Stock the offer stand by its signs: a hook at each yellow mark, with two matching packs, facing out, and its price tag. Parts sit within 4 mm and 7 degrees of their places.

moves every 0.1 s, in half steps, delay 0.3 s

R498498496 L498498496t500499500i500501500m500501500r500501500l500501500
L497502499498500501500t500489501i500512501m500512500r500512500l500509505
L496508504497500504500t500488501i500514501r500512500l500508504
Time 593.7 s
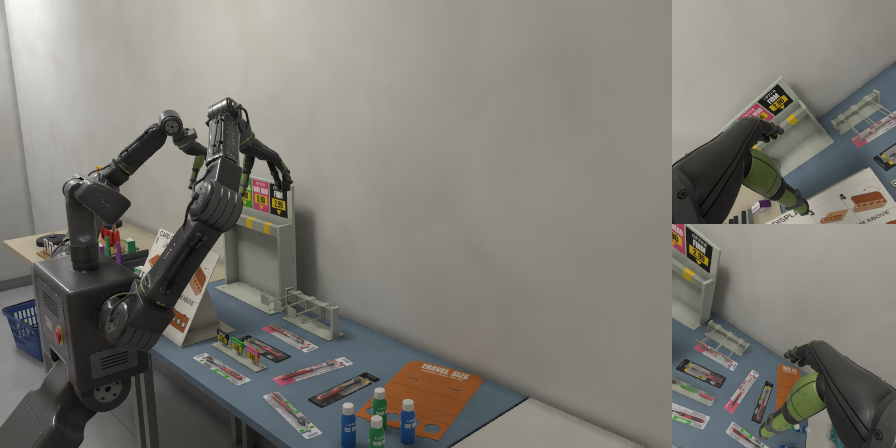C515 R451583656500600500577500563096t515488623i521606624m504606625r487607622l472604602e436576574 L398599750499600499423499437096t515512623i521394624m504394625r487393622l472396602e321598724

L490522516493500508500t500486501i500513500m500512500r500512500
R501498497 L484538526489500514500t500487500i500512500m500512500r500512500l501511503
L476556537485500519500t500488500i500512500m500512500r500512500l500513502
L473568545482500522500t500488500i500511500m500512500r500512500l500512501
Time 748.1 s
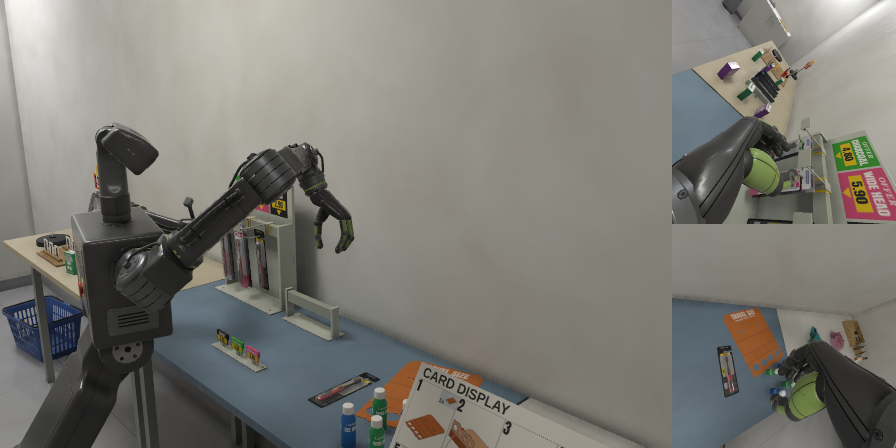C515 R494618633481597487598518488030t515524624i521569625m504570625r488571622l472573609e465559564 L394635769547506588583464458028t515475624i521432625m504432625r487431621l473430610e323611726

R507602501497524495500e529560535 L555376510495504451500
R506600499498524492500e534576528 L555378508495506460500
R505600497500524491500e532580524 L551376503497506468500
R504600496500522491500e529586521 L544374498498502474500
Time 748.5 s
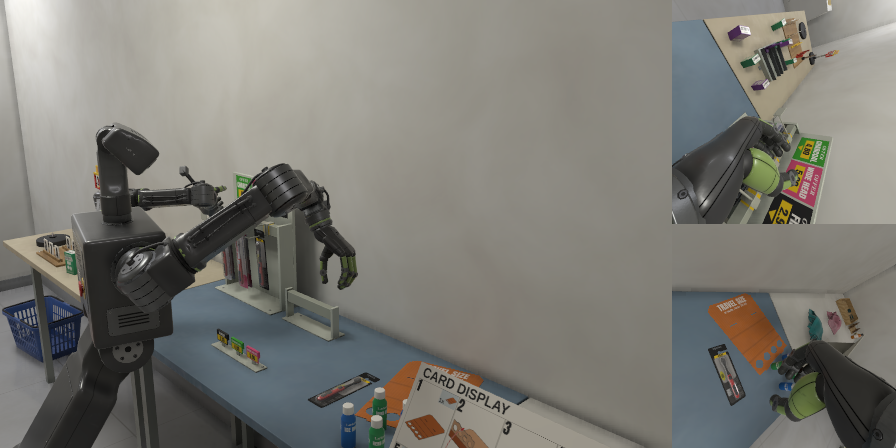C515 R497641634481598489594515468032t515523624i521570625m504570625r488571622l472573609e470567572 L403608772543490590562432462028t515475624i521432625m504432625r487431621l473430610e327608727

R504598496502522490500e522580520 L532376493500496482500
R504598494504522489500e516580519 L513396487497488495500
R502596495503520487500e510578520 L497416481496484502500e555450497
R499594494504520487500e505572520 L495444480497486504500e523440488
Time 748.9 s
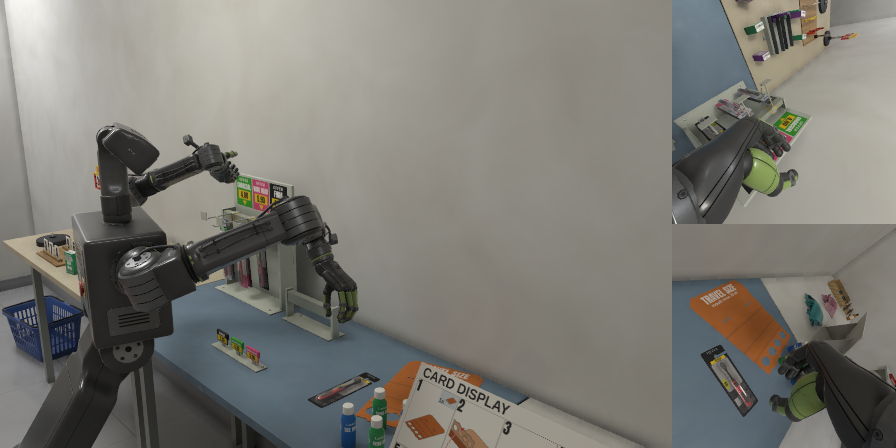C515 R498664634485598491587509452032t515523624i521570625m504570625r488571622l472573609e477584577 L414582773542483589544418463028t515475624i521432625m504432625r487431621l473430610e340602731

R498590492504518487500e503578514 L493464486497488504500e499438485
R498584492505516488500e501576511 L490480494e494458488
R498572492505514488500e497566508
R497550495504510491500e496550506
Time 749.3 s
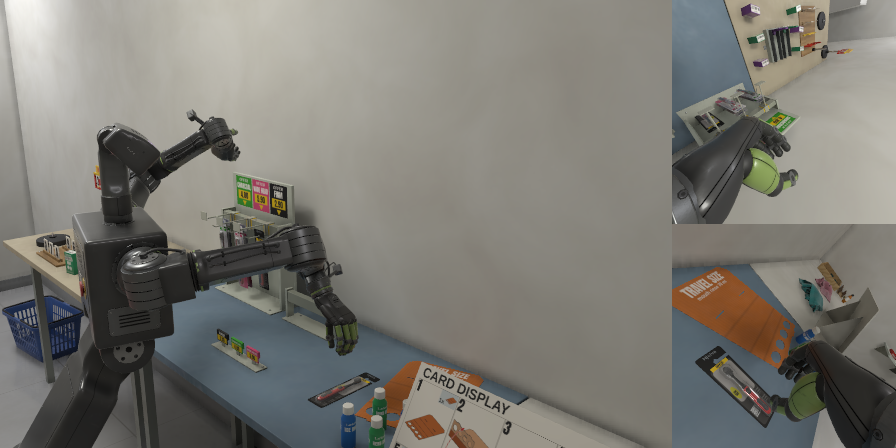C515 R499685634493600496580503439032t515523624i521570625m504570625r488571622l472573609e479601581 L415566771533485593548417470028t515475624i521432625m504432625r487431621l473430610e351591730

R498530496504506494500e497534499
R500512496e499520498
R500502496500502500500
hold
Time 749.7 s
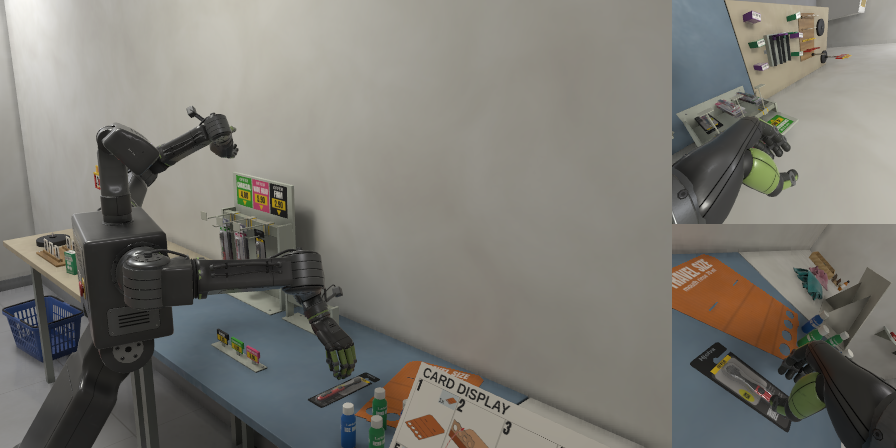C515 R499699633500600499574500433032t515523624i521570625m504570625r488571622l472573609e479615582 L414565771531486594549417472028t515475624i521432625m504432625r487431621l473430610e350585728

R499496498
hold
hold
R498496496
hold
